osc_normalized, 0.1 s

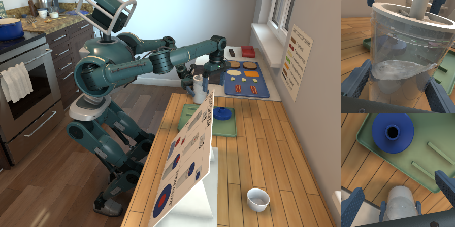R 558 -23 133, 0 0 -100, -66 -76 0, 110. L 493 55 54, 57 -80 -20, -82 -58 -1, 77. Base. Camera 544 -1151 643, -15 84 -52, 98 18 1

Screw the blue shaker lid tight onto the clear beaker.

[0.061, -0.066, -0.081, 0.006, -0.003, -0.018, -1.00, 0.000, 0.000, 0.000, 0.000, 0.000, 0.000, -0.21, 0.000, 0.000, 0.000]
